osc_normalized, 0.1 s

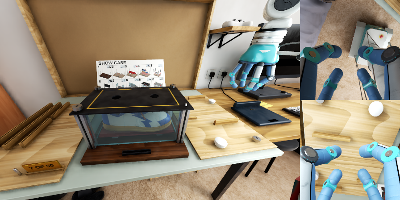R 258 -498 225, 0 0 -100, 86 51 0, 36, tips 0 -24 123, 25 0 123, 0 25 123, -25 0 123. L 365 333 312, 1 0 -100, 84 -54 1, 34, tips 0 24 123, 24 0 123, 0 -24 123, -23 0 123. Base. Head -32 29. Camera 153 -48 349, 74 -47 -48, -53 -85 0

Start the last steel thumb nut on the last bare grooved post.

[-0.090, -0.055, -0.004, 0.002, -0.001, 0.218, 0.44, 0.000, 0.000, 0.000, 0.000, 0.000, 0.000, 0.000, 0.000, 0.000, 0.000, 0.000, 0.000, 0.000, 0.000, 0.000, 0.000, 0.000, 0.000, 0.46, 0.000, 0.000, 0.000, 0.000, 0.000, 0.000, 0.000, 0.000, 0.000, 0.000, 0.000, 0.000, 0.000, 0.000, 0.000, 0.000, 0.000]
